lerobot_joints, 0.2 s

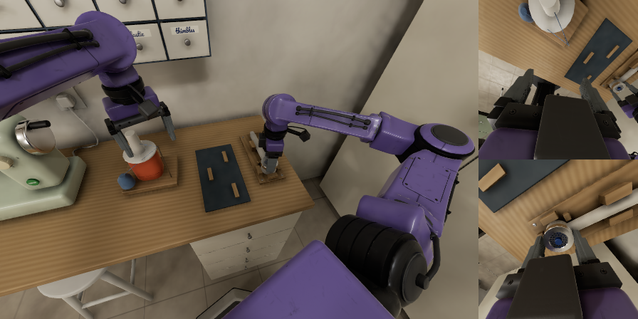R joints 141 85 40 120 -52 -108 14, 412 -378 59, 0 0 -100, 80 -59 0, 58. L joints 142 -14 40 59 16 -100 72, 516 -57 238, 0 0 -100, 0 -100 0, 94. Torso joints 598. Camera 115 -45 552, 55 -38 -75, -57 -82 0
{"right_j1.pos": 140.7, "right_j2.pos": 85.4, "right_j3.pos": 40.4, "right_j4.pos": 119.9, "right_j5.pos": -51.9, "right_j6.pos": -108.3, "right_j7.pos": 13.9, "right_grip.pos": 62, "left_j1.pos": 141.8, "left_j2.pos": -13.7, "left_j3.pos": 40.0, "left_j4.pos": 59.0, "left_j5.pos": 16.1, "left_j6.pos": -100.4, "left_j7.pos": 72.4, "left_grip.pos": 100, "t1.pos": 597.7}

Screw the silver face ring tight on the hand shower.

{"right_j1.pos": 139.6, "right_j2.pos": 85.5, "right_j3.pos": 41.6, "right_j4.pos": 119.8, "right_j5.pos": -51.8, "right_j6.pos": -108.5, "right_j7.pos": 47.0, "right_grip.pos": 56, "left_j1.pos": 141.8, "left_j2.pos": -13.7, "left_j3.pos": 40.0, "left_j4.pos": 58.9, "left_j5.pos": 16.1, "left_j6.pos": -100.4, "left_j7.pos": 72.4, "left_grip.pos": 100, "t1.pos": 597.4}
